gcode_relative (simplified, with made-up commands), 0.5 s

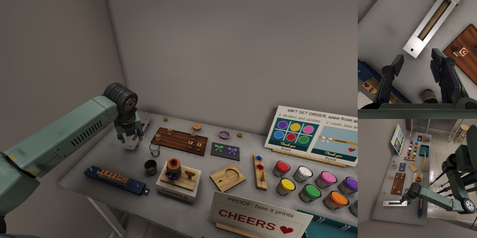R 584 361 93, 23 24 -94, 70 -71 -1, 57. Base. Camera 237 28 540, 74 26 -62, 33 -94 0

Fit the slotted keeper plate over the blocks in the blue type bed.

G91 G1 X49.3 Y19.4 Z-3.3 A0.8 B5.7 C-18.4 S57.0
